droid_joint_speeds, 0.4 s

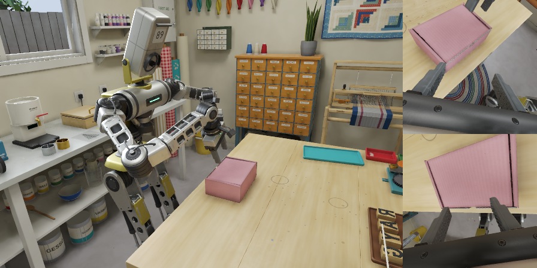R joints 66 32 -56 104 -101 91 66, 452 -60 159, 10 38 -92, -1 -92 -38, 67. L joints 44 64 -46 144 -110 58 16, 347 96 169, 37 -63 -68, -84 -54 5, 80. Torso joints 440. Base. Camera 813 -962 624, -41 83 -37, 90 43 -3

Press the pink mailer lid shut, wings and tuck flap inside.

[0.00, 0.39, 0.22, 0.47, 0.29, 0.16, 0.14, 0.28, 0.00, 0.00, 0.00, 0.00, 0.00, 0.00, 0.00, 0.27, 0.000, 0.000, 0.000, 0.000]
